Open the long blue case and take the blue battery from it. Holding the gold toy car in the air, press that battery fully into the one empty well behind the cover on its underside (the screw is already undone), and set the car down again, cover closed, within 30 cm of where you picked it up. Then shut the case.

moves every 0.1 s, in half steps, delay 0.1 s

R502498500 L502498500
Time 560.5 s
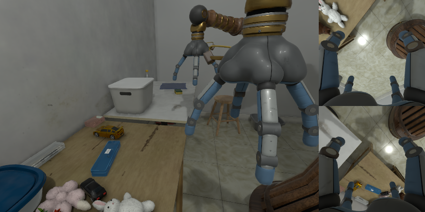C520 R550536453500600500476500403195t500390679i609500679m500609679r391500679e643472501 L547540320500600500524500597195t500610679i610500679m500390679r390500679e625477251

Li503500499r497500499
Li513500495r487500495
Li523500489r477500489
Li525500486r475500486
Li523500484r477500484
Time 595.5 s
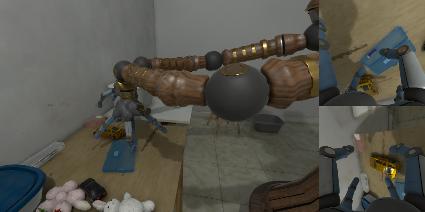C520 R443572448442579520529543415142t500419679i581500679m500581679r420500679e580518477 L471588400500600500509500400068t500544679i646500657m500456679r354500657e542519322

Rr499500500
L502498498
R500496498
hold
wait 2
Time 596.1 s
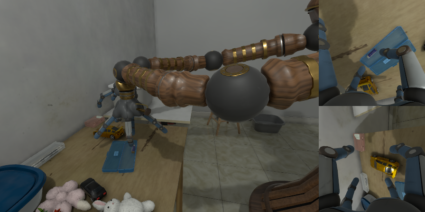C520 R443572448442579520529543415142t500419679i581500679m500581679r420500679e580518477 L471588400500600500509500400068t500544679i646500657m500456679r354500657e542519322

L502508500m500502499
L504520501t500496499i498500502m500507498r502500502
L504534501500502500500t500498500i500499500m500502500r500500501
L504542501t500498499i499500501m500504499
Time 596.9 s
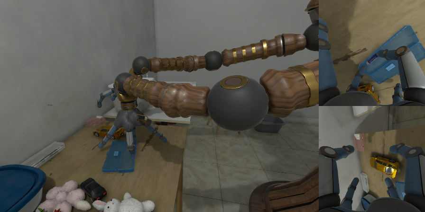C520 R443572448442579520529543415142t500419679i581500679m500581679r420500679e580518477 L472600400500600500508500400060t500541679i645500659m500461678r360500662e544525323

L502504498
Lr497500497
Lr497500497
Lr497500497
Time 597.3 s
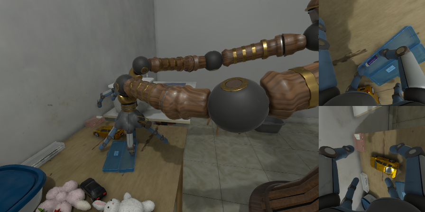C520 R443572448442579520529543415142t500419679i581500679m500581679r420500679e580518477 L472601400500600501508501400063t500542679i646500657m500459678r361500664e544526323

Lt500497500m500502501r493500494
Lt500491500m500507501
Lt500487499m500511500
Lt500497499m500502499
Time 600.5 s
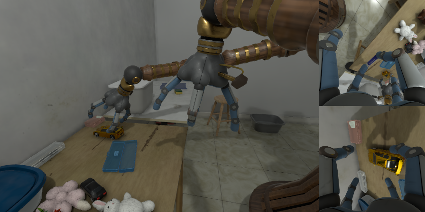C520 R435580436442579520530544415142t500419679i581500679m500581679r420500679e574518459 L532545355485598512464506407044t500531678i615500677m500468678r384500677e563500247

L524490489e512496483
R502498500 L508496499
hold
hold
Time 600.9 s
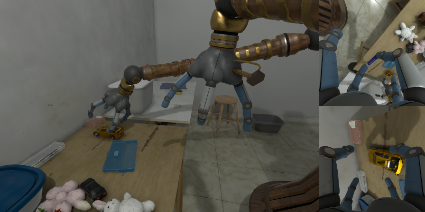C520 R434580436442579520530543415142t500419679i581500679m500581679r420500679e574518459 L535544353486598513462507408044t500531678i615500677m500468678r384500677e564499245

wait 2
R504498503
hold
R504498503 L504498503
R504496503
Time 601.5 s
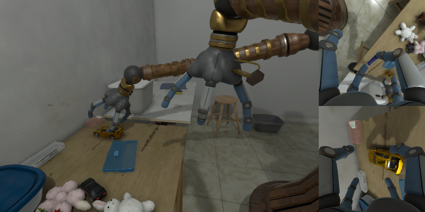C520 R435580436442579520530544415142t500419679i581500679m500581679r420500679e574518459 L535544353486598513462507408044t500531678i615500677m500468678r384500677e564499246

hold
hold
R500506502i499500500m500499500
R494516503500500502500t500510500i486500500m500486500r513500500
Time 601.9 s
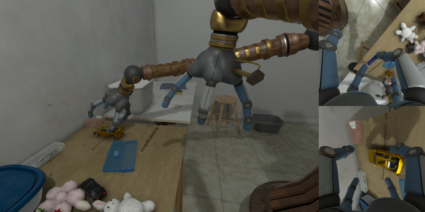C520 R434581437442579520530544415142t500419679i581500679m500581679r420500679e574518459 L535544353486598513462507408044t500531678i615500677m500468678r384500677e564499246

R487528504501502504500t500502500i498500500m500498500r502500500
R483536504t500508500i489500500m500489500r511500500
R488534502501500504500t500498500i504500500m500504500r496500500
R494526503
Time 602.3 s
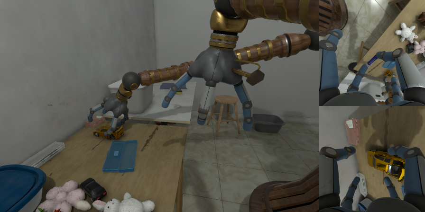C520 R430589437440577521529545415128t500425679i573500679m500573679r427500679e573520451 L535544353486598513462507408044t500531678i615500677m500468678r384500677e564499246

R499518504
R502510500
R504504501
hold
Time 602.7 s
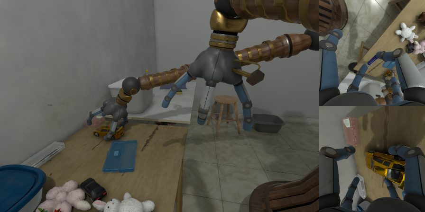C520 R430591438440577521528545415134t500423679i577500679m500577679r423500679e573521449 L535544353486598513462507408044t500531678i615500677m500468678r384500677e564499246

hold
Rt500502500i497500500m500497500r502500500
Rt500508500i492500500m500492500r508500500
Rt500511500i488500500m500488500r511500500
Rt500511500i488500500m500488500r511500500
Rt500512500i488500500m500488500r512500500
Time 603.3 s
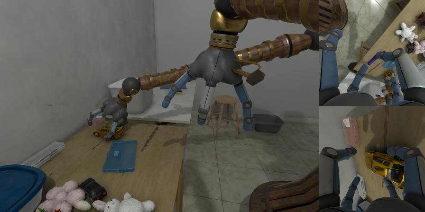C520 R430591438440577521528545415117t500432679i568500679m500568679r430500679e573521449 L535544353486598513462507408044t500531678i615500677m500468678r384500677e564499246

Rt500502500i499500500m500499500r502500500
Rt500505499i493500499m500494499r507500499
Rt500507498i488500498m500489498r511500498
Rt500513497i481500496m500481496r518500496
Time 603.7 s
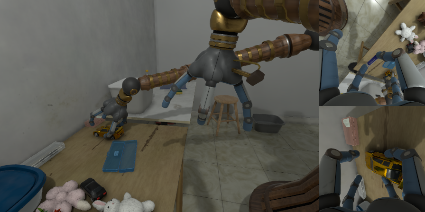C520 R430591438440577521528545415103t500439679i562500679m500562679r438500679e573521449 L535544353486598513462507408044t500531678i615500677m500468678r384500677e564499246

Ri483501496
Rt500510498i481503496m503481496r514500497
Rt500494502i501505501m505501501r492500503
Rm505503502
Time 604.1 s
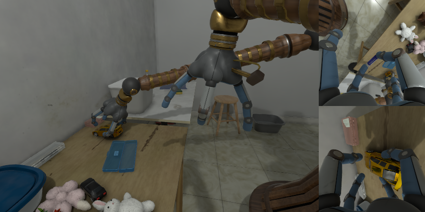C520 R430592438440577521528545415082t500452676i554494677m494554678r456500675e573521449 L535544353486598513462507408044t500531678i615500677m500468678r384500677e564499246

Ri503506501m506504501
Ri500506501m507500501
Ri498505500m506498500
Ri497505500m506497500
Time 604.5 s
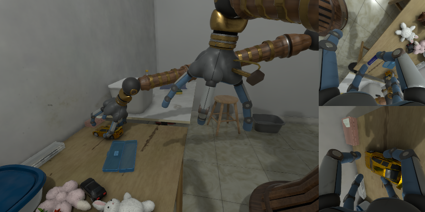C520 R430591438440577521528545415098t500443679i561500680m500561680r444500679e573521449 L535544353486598513462507408044t500531678i615500677m500468678r384500677e564499246

Ri495504499m505495499
Ri494504499
R508498503i493504499m504494498
R512498504i492504499m504493498
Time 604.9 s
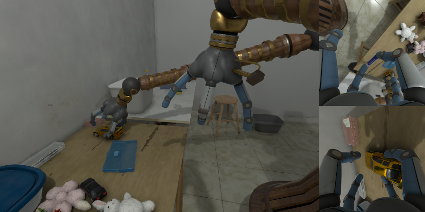C520 R430591438440577521528545415098t500443679i561500680m500561680r444500679e573522450 L535544353486598513462507408044t500531678i615500677m500468678r384500677e564499246

R522500505i492503498m504492498 L502498502
R533500506i491503498m504491498
R541500511m504491498
R545500512i491504498m505490498
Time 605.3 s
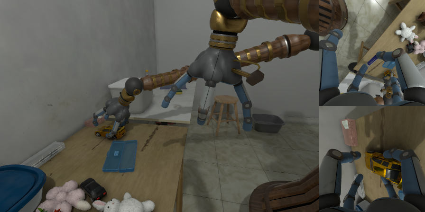C520 R436592439440577521528545415097t500443679i559499679m499560679r444500679e576525461 L535544354486598513462507408044t500531678i615500677m500468678r384500677e564499246

R547500510e517514553
R547500510i491505498m506490498
R547500510i491505498m506489499
R545500510i490506498
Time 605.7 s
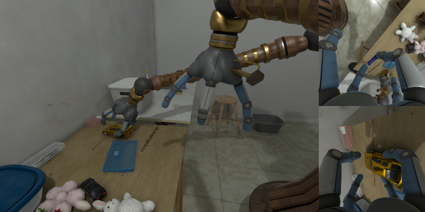C520 R445592440439577521528545415097t500443679i558499679m499559679r444500679e582529474 L535544353486598513462507408044t500531678i615500677m500468678r384500677e564500246

R539502511m507488498
R531502508
R525500507i490507498
R518500504m509488498
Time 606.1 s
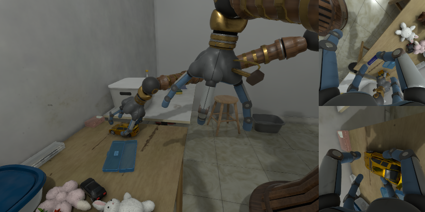C520 R452592442439577521528545415096t500443679i558498679m498558679r444500679e586532480 L535544353486598513462507408044t500531678i615500677m500468678r384500677e564500246

R509500505
Ri490508498m510488498
hold
Rm511487497
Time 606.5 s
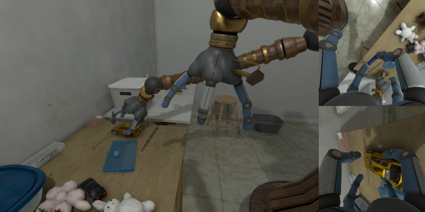C520 R454592442440577521528545415095t500443679i558498679m498558679r444500679e586532481 L535544353486598513462507408044t500531678i615500677m500468678r384500677e564500246

Ri490509498
Rt500495500i495509499m512492498r495500500
Rt500490500i501509499m512499498r489500500
Rt500485500i509509500m513506499r484500500
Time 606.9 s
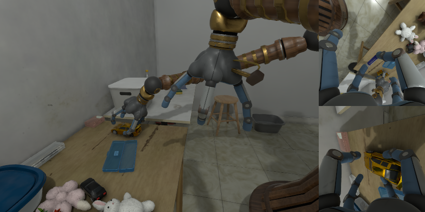C520 R454592442440577521528545415101t500439679i559499679m499559679r440500679e586532481 L535544353486598513462507408044t500531678i615500677m500468678r384500677e564500246

Rt500483500i517509500m512514499r482500500
Rt500487500i519506499m509515499r486500500
R502498500500500500500i515500499m506515499
Ri507494500m495510501
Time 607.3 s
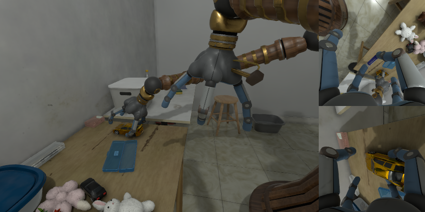C520 R454593442440577521528545415131t500423679i574508678m510573678r423500679e586532481 L535544354486598513462507408044t500531678i615500677m500468678r384500677e564500246

Ri504497501
Ri501494501m493506501
Ri499497500m495504500
R504498501500500498500i499496500m495504500
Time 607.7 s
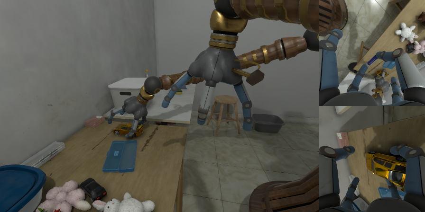C520 R454592442440577521528545415138t500421679i580502679m504578679r422500679e586532481 L535544353486598513462507408044t500531678i615500677m500468678r384500677e564500246

R506492499499500494500i499499500m494503500
R510486497494500485500m496501500
R514482498489500472500m499498500
R517484496487500464500m501498500
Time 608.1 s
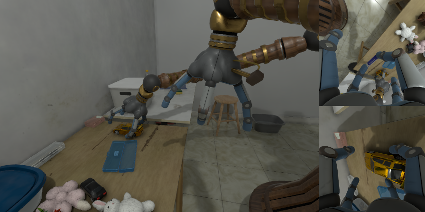C520 R456591442447583518532540414140t500421679i579500679m498581679r422500679e584528479 L535544353486598513462507408044t500531678i615500677m500468678r384500677e564500246

R517494494485500460500m502498500
R517506496485500460500
R515512496487500464500
R512514498490500470500
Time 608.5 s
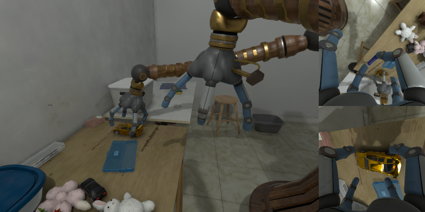C520 R460592440474596508541519411139t500421679i579500679m500579679r422500679e576521466 L535544353486598513462507408044t500531678i615500677m500468678r384500677e564500246

R512514498493500479500
R510510497496500487500
R508504499
hold
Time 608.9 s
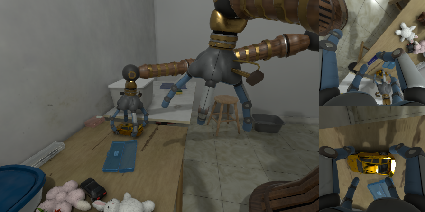C520 R462595439488599503543507410139t500421679i579500679m500579679r421500679e573518457 L535544353486598513462507408044t500531678i615500677m500468678r384500677e564500246

hold
R504498501500500500500
R504498501
hold
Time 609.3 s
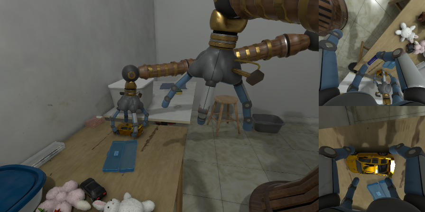C520 R462595439488599503543507410139t500421679i579500679m500579679r421500679e573518456 L535544354486598513462507408044t500531678i615500677m500468678r384500677e564500246

Rt500501500i498500500m500498500r501500500
R506500503t500505500i495500500m500495500r505500500
R508502501m500495500
R510506499500498500500i495500500m500495500
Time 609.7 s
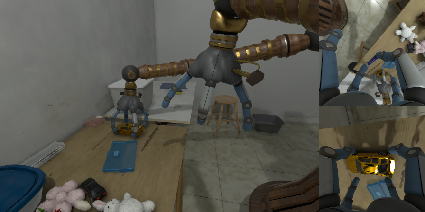C520 R462596439488599503543508410131t500425679i576500679m500576679r425500679e573518457 L535544353486598513462507408044t500531678i615500677m500468678r384500677e564500246

R512508498t500502500i496500500m500496500r503500500
R510508499500498500500t500511499i484500499m500484499r516500499
R508504501t500501500i498500500m500497500r502500500
R506502499500498500500i502500500m500502500r498500500
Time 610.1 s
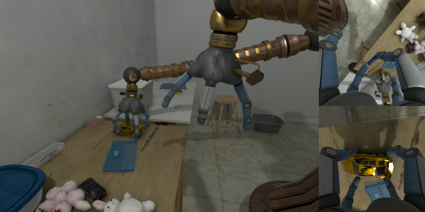C520 R464598439489599503544508411116t500431679i566500679m500566679r433500679e574520459 L535544353486598513462507408044t500531678i615500677m500468678r384500677e564500246

hold
hold
Lt500489495m500515494
Rt500502500i498500500m500498500r502500500
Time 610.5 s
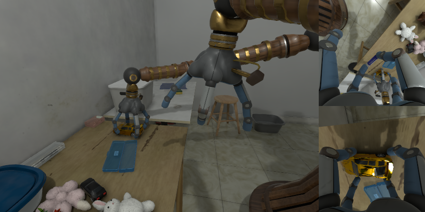C520 R464598438489599503545508411125t500427679i572500679m500572679r427500679e574520459 L535544353486598513462507408044t500531678i615500677m500468678r384500677e564500246

Rt500505500i495500500m500495500r505500500
hold
Rt500505500i495500500m500495500r505500500
Rt500499500i495500500m500495500r505500500
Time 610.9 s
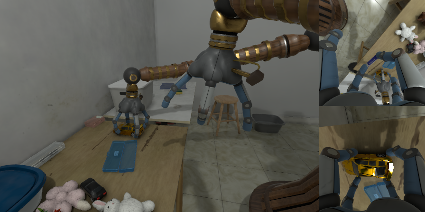C520 R464598439489599503545508411117t500432679i568500679m500568679r432500679e574520459 L535544353486598513462507408044t500531678i615500677m500467678r384500677e564500246

Ri495500500m500495500r505500500
Rt500498500i495500500m500495500r505500500
Ri495500500m500495500r505500500
Ri500501500m500495500r505499500
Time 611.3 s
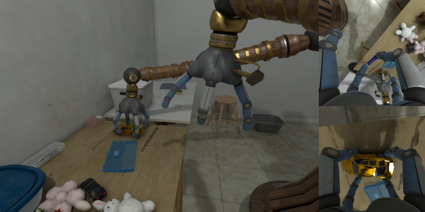C520 R464598438489599503545508411113t500430679i563500679m500562679r437501679e574520459 L535544353486598513462507408044t500531678i615500677m500467678r384500677e564500246

Ri501500500m500495500r505499500
Rm500495500r506499500
Ri501500500m500495500r506500500
Ri499500500m500499500r501500500
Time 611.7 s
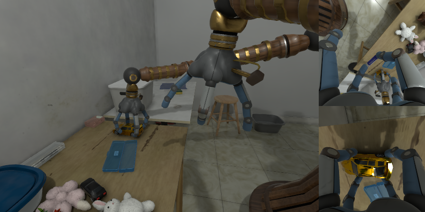C520 R464598438489599503545508411108t500430679i564500679m500558679r442500679e574520459 L535544353486598513462507408044t500531678i615500677m500467678r384500677e564500246

Rt500514498i480500496m500482495r519500495
Rt500531493i458500486m500460485r540500484
Rt500544485i441501472m500444471r557499470
Rt500538486i445505473m504449473r551496472
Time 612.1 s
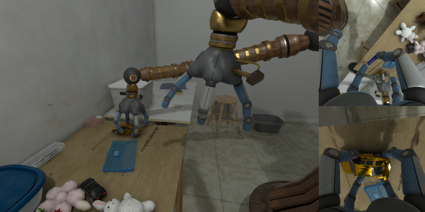C520 R464598439488599503545508411090t500439678i554493677m494548676r452507676e574520459 L535544353486598513462507408044t500531678i615500677m500467678r384500677e564500246

R504498501t500537487i450509476m508454475r546490477
Ri454514477m513457476r539484481
Rt500533489i454517476r539481481
R506504499i453518476m514457476r539480481
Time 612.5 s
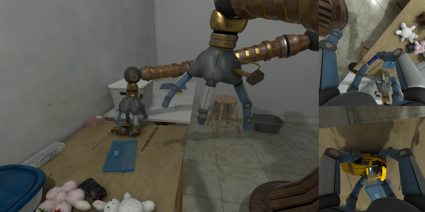C520 R463597439487599504544509411083t500443676i551490676m492545676r457511674e574520460 L535544354486598513462507408044t500531678i615500677m500467678r384500677e564500246

Ri453519476m515457476r539478481
R506502499i453520475m516457476r539477480
R506498499i453522475r539475480
R506490499i452523474m517457475r539474479
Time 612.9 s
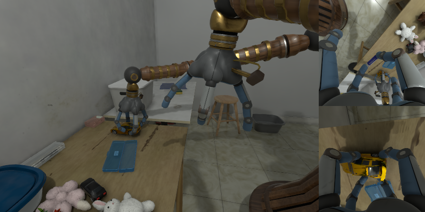C520 R463597439487599504545509411082t500443676i551490677m491545676r456510674e575520460 L535544353486598513462507408044t500531678i615500677m500467678r384500677e564500246

R506476499498500498500
R506464499498500500500i452525473m519457475r539473479e499482504
R510456501497502508500i451526472m521458477r540474478e507490537
R514450502496506516500t500526490i450526470m523459477r540476476
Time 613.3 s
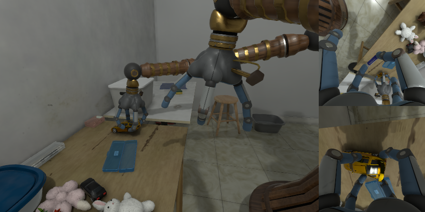C520 R464590438484599504544510411075t500448675i551491677m489543674r456506676e576519466 L535544353486598513462507408044t500531678i615500677m500467678r384500677e564500246

R518448502497510522500
R518450500496510528500i450527470m525459476r540474476
R520454499496510532500i451528470m526459476r540473476
R522454499493512535500i451529470m527459476
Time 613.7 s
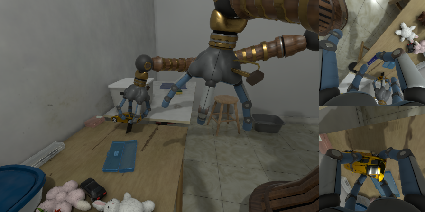C520 R467579439464593504534517407076t500448675i551491677m490543674r456506676e585524484 L535544354486598513462507408044t500531678i615500677m500467678r384500677e564500246

R526448499491512541500
R531446498488514545500m529459476r539472476
R541444497485514551500
R549442496483512556500m530459475e586580554
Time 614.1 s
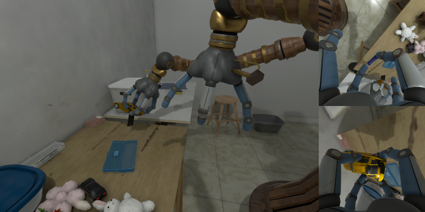C520 R473567438435576503517518403076t500448675i551491677m490543674r456506676e599536498 L535544353486598513462507408044t500531678i615500677m500467678r384500677e564500246

R555442495478510560500i450529470m531459475e598596539 L503486504500504502500m501516493
R555444493476508559500 L505470511502506502500
R555444495474504557500 L507446521502512502500
R551448497473500555500e606604490 L510422530503516504500
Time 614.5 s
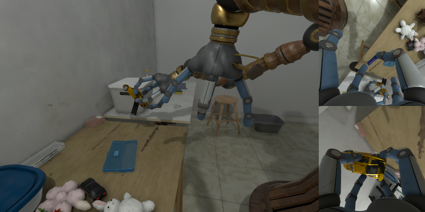C520 R484553436409541498505506400076t500448675i551491677m490543674r456506676e622558503 L535537356486598515457507410044t500531678i615500677m501467678r384500677e563497247

R549450498473498553500e604598477 L511408536505520505500
R547452496473494551500e603602455 L511404538505520505500
R545452494473490551500 L511400538505522507500
R547450496473488551500 L511396540505522507500m499516493e479446538
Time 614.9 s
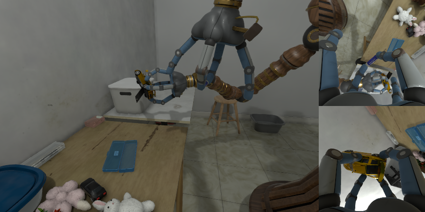C520 R494540435401502489510487401076t500448675i551491677m490543674r456506676e644580495 L537516364484597521443508418044t500531678i615500677m501467678r384500677e558486253

R549450496473484553500e585578420 L511394540505522507500e481442538
R547450496471480553500 L513394542505524509500e483444540
R547450494473476551500 L512396546505524509500e482446546
R547454494475474549500 L513410558505522507500e479452554
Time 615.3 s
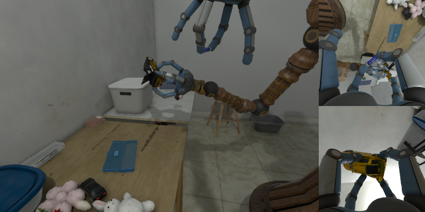C520 R504526434410461479532475409076t500448675i551491677m490543674r456506676e660595475 L540493374483595527429507430044t500531678i615500677m500467678r384500677e555473262

R547458496478470548500 L515424569505522509500
R551466495478466548500 L517436585505522511500
R559470496477464549500t499526491m532459476r540472475 L519444601507522511500e473466583
R567476495481462550500 L520458610507522511500e474470587
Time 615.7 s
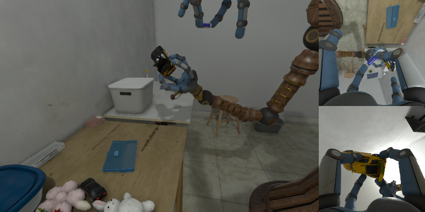C520 R517516432437429469562478424076t500448675i551491677m490543674r456506676e660600461 L543478392482592533417504444044t500531678i615500677m500467678r384500677e550463278

R571480493484460548500 L522470610505522511500e478474588
R571482493488458549500 L524492606505518509500e481488582
R569482493490456547500 L526512598505512507500e482500576
R568480493494458546500 L518520575503506504500e486504559
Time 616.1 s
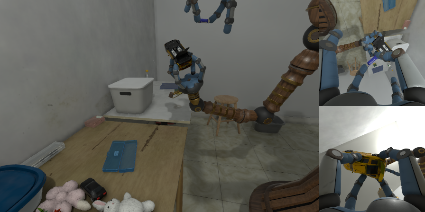C520 R534511430478410463586499450076t500448675i551491677m490543674r456506676e652596466 L548475416481591538410500456044t500531678i615500677m500467678r384500677e546458298

R564480492498460544500 L514516548e491506537
R547484492500468534500 L509510521e496508518
R531488494501478522500 L503504504e497508504
R515492496500488512500 L502500498e498506498
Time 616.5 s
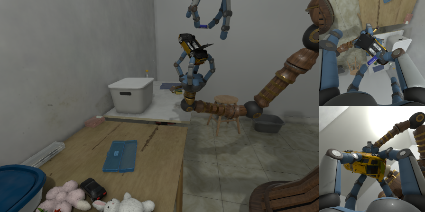C520 R547508428510408462593522471076t500448675i551491677m490543674r456506676e641590473 L550478423481590539410499456044t500531678i615500677m500467678r384500677e545458303

R504496499t499526491r541473474
hold
R500498500500500502500
Rt499526491i451529470
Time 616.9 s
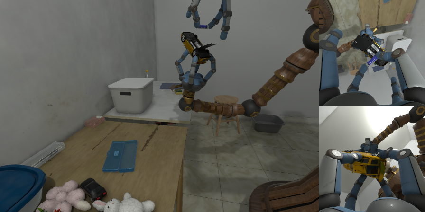C520 R547508429513408463593524473076t500448675i551491677m490543674r456506676e639589474 L550478423481590539410500456044t500531678i615500677m500467678r384500677e545458303

R502498498t499526491
Rt499526491
R502498498t499526491
Rt499526491 L502498498
R501498496t499526491r542473474 L503498496
Rt499526491
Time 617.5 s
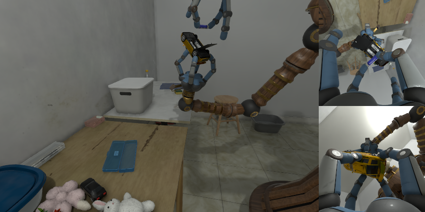C520 R547508428513408463593524473076t500448675i551491677m490543674r456506676e639589474 L550478422481590539410500456044t500531678i615500677m500467678r384500677e545458303

Rt499526491
R502498498t499526491r542473473
Rt499526491
Rt499526491 L502498498500506502500
Rt499526491 L500496500499518510500
